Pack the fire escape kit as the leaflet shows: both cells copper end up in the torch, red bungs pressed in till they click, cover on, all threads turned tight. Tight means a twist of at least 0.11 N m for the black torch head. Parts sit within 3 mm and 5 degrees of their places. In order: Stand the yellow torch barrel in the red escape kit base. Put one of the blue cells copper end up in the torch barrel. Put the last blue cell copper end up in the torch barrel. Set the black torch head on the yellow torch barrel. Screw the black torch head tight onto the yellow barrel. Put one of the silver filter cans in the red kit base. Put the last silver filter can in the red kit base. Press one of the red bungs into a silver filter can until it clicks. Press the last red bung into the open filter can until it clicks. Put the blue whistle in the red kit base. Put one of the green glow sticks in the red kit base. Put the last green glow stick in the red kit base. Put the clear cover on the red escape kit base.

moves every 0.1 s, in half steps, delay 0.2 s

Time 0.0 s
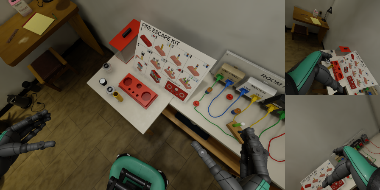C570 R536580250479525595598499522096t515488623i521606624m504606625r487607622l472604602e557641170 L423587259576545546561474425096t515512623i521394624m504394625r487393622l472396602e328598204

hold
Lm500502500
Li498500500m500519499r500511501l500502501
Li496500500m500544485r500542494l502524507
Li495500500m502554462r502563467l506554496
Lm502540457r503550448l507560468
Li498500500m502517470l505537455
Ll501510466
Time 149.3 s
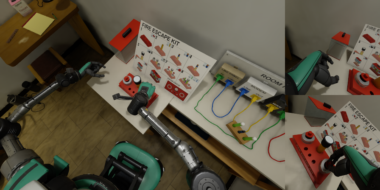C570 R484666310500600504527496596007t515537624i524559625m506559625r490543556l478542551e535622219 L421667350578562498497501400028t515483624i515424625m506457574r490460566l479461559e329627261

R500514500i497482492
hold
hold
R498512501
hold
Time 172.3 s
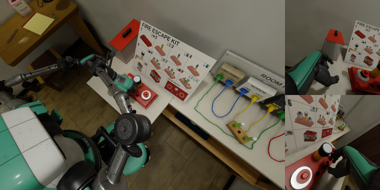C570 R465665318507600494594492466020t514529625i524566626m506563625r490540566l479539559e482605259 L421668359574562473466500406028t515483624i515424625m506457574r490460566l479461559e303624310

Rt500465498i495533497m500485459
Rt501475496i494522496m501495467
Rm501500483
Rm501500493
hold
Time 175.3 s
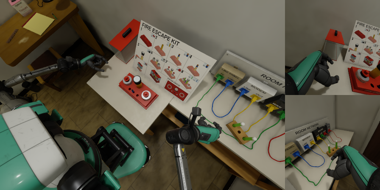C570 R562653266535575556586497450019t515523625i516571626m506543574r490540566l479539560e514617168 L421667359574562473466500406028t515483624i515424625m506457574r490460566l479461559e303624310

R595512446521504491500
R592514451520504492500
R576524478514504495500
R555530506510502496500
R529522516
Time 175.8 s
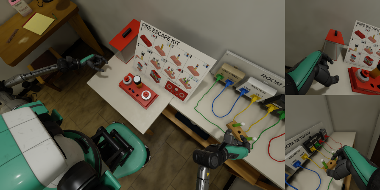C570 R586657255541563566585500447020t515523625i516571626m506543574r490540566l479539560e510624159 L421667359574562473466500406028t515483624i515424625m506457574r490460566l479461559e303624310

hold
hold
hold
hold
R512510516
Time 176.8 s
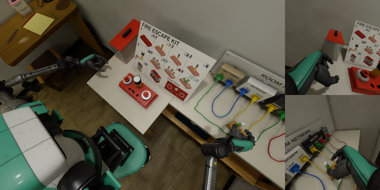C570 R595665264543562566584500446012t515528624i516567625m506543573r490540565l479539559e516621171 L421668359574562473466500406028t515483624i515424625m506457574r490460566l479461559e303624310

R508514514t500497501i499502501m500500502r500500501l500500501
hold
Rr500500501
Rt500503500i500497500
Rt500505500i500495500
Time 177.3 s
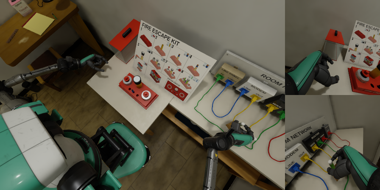C570 R597668267543562566584500446013t515527624i515567626m506543574r490540566l479539559e518622175 L421668359574562473466500406028t515483624i515424625m506457574r490460566l479461559e303624310

Rt500505500i501494500
Rt500504500i501494500
Rt500504500i501494500
Rt500504500i500494500
Rt500501500i500498500
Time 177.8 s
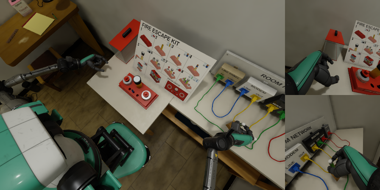C570 R597668267543562566584500446003t515533624i516560626m506544574r490540566l479539560e518622175 L421668359574562473466500406028t515483624i515424625m506457574r490460566l479461559e303624310

Rt500505498i500495498m500500499r500500499l500500499
Rt500508497i501492497m500500497r500500497l501500497
hold
Rt501509498i501492498m500500497r500500497l501501497
Rm500500497r500500497
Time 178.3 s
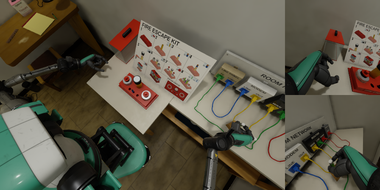C570 R597668267543562566584500446001t515534624i516557626m506544572r490540563l479539557e518622175 L421668359574562473466500406028t515483624i515424625m506457574r490460566l479461559e303624310

Ri501491497m500500497r500500497l500500498
R500498500m500500497r500500497l500500498
R500486500m500500497r500500497l500500498
R500472500t501509497m500500497l500501498
R500466500
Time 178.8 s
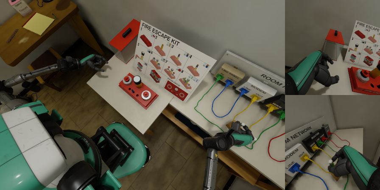C570 R597667267543561566584500446001t515534624i516557626m506544568r490540559l479540554e518622175 L421668359574562473466500406028t515483624i515424625m506457574r490460566l479461559e303624310

R499466501m500500497r500501498l500501498
R484458504500498500500
R467450509500496500500
R440448516500492500500m500501498r499502499l500501499
R417450521500490500500
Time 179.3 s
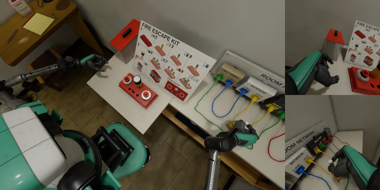C570 R594657268542562567585500447001t515534624i516557626m506544564r491541557l478541551e517621173 L421668359574562473466500406028t515483624i515424625m506457574r490460566l479461559e303624310

R406450523500488500500
R403452523500488500500
R403452523501488501500e495490486
R405452525501488501500e497488494
R405450525500488500500e496486501
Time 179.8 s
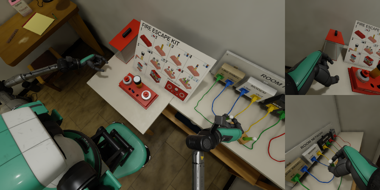C570 R570644274535561571590500456002t515534624i516557626m506545563r490542556l478542551e514620167 L421668359574561473466500406028t515483624i515424625m506457574r490460566l479461559e303624310

R403454526500488500500e500484506
R403452526500486500500
R403454526500486500500
R402456527501488501500
R400462532500488503500
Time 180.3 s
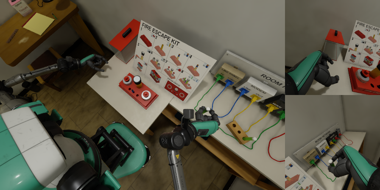C570 R544632280527561574594499466002t515534624i516557626m506545563r490542556l478542551e515615169 L421668359574562473466500406028t515483624i515424625m506457574r490460566l479461559e303624310

R399474536499486501500e508464537
R399484539500484500500e505460543
R400494543500486500500e506460555
R403506546500486500500e507466562
R404520550500484503500e504470571
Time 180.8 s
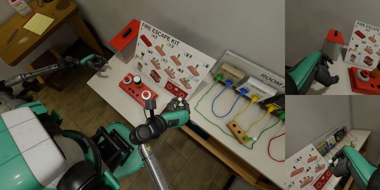C570 R517626289519561577597499477001t515534624i516557626m506545563r490542556l478542551e516606180 L421667359574562473466500406028t515483624i515424625m506457574r490460566l479461559e303624310

R408528552500486503500e502474578
R411536552500486500500e497476586
R412542553500486500500
R414542552500486500500
R414542552500486500500e484492593
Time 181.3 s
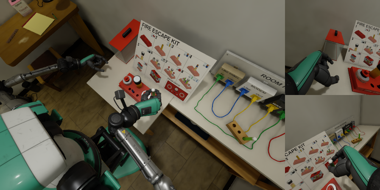C570 R493634302508561578599499490001t515534624i516557626m506545563r490542556l478542551e516599202 L421668359574562473466500406028t515483624i515424625m506457574r490460566l479461559e303624310

R415542553500486500500e482512597
R415542553500486500500e481532599
R415542553500486500500e478552596
R420542549500486500500e474548586
R437546538501490501500e480558566
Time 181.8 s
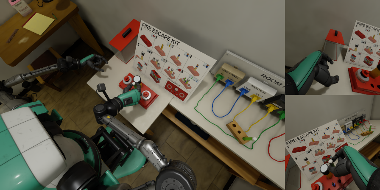C570 R470645317499562579600499502001t515534624i516557626m506545563r490542556l478542551e511605229 L421668359574562473466500406028t515483624i515424625m506457574r490460566l479461559e303624310

R458548523501494501500e488566545
R480530511500496500500e495544521
hold
hold
R501500499
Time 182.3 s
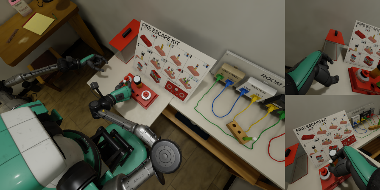C570 R460654323494562578600500508001t515534624i516557626m506545563r490542556l478542551e507616239 L421667359574562473466500406028t515483624i515424625m506457574r490460566l479461559e303624310

hold
R500508503
R498518504501500499500e500524506
R498522504e497534508
R500522506e500532506
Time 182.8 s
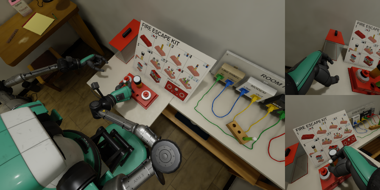C570 R460656323494561579600499508001t515534624i516557626m506545563r490542556l478542551e507618240 L421668359574562473466500406028t515483624i515424625m506457574r490460566l479461559e303624310

R500518503499500499500e498526504
R500514500e501524501
R500510500t502509498r500501500e500524500
R500510500e501524499
hold
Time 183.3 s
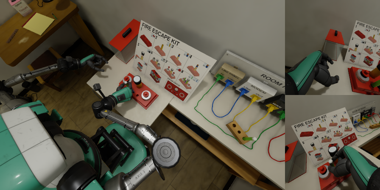C570 R460660324495562578600499508002t515534624i516557626m506545563r490543556l478542551e508625241 L421668359574562473466500406028t515483624i515424625m506457574r490460566l479461559e303624310

hold
hold
hold
hold
R500512500
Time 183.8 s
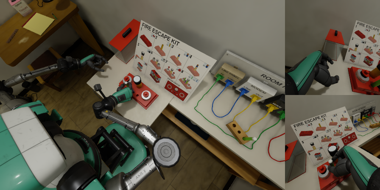C570 R459661324495562579600499508002t515534624i516557626m506545563r490543556l478542551e508627241 L421668359574562473466500406028t515483624i515424625m506457574r490460566l479461559e303624310

R500522500499500499500e499526501
R500528500497500497500e499534501
R500526500t501507498i501494498e497530500
R500516500500500497500t500502499i500498499
Rt500499500i500501500
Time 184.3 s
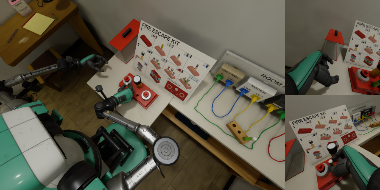C570 R460666324496563578600498508002t516534624i516557626m506545563r490543556l478542551e507633241 L421668359574562473466500406028t515483624i515424625m506457574r490460566l479461559e303624310

Rt500499500i500501500
Rt500498500i500502500
Rt500498500
Rt500495500i499506500m500500502r500499501l500499501
Rt500494500i499508500r500500503
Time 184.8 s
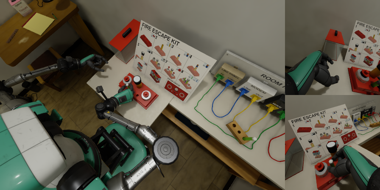C570 R460667324496563578600497508005t515532624i516560626m506545563r490543556l478542551e507633241 L421668359574562473466500406028t515483624i515424625m506457574r490460566l479461559e303624310

Rm500499507r500498506l501498505
Rt500498500m500497506r500499503l501499504
Rm500499506r500497504l501499506
Rm500500505r500498504
Rl500499504
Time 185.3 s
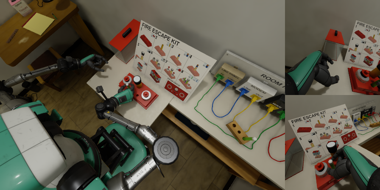C570 R460667324496563578600497508014t515526624i515568626m507543570r490541561l479540556e507633241 L421668359574562473466500406028t515483624i515424625m506457574r490460566l479461559e303624310

Rl500500502
Rr500501501l500500501
Rm500500501r500501501
hold
R500496494r500500501
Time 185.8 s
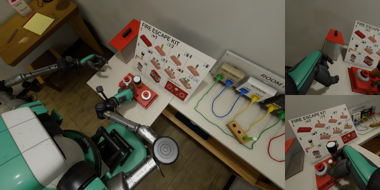C570 R460667324496563578600497508014t515526625i515568626m507543574r490540565l478539560e507633241 L421668359574562473466500406028t515483624i515424625m506457574r490460566l479461559e303624310

R500478480
R507460463t500498500i500502500
R531456448501506501500t500496500i500503500
R559464441501512501500e535482439
R582478444500516500500e539484425
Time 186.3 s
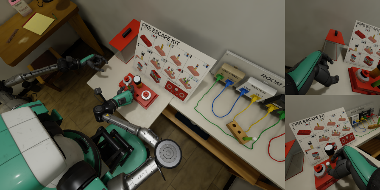C570 R462661317497562578600497506017t515524625i515569626m507543574r490540566l478539560e511631236 L421668359574561473466500406028t515483624i515424625m506457574r490460566l479461559e303624310

R593488450500520500500e537490417
R597494451501520501500e532494412
R600494451501520501500e526494406
R599494450500520500500e519496407
R599492450500520500500e511494410
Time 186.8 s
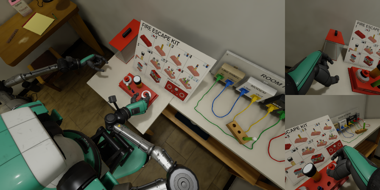C570 R487657303509562578599498490020t515522625i515571626m507543574r490540566l478539560e520628213 L421668359574562473466500406028t515483624i515424625m506457574r490460566l479461559e303624310

R597494449500520500500e505496410
R599494447500520500500e499496407
R597496446500518500500e494496406
R596498444501516499500e487498408
R595498443501516499500e481498416
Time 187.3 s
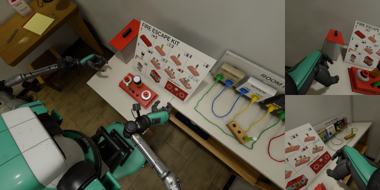C570 R514655290522562576596499473020t515522625i515571626m507543574r490540566l478539560e521627188 L421667359574561473466500406028t515483624i515424625m506457574r490460566l479461559e303624310

R595496443500516500500
R595498440500514500500
R593498439500514500500
R593498439501514501500
R592500440501514501500
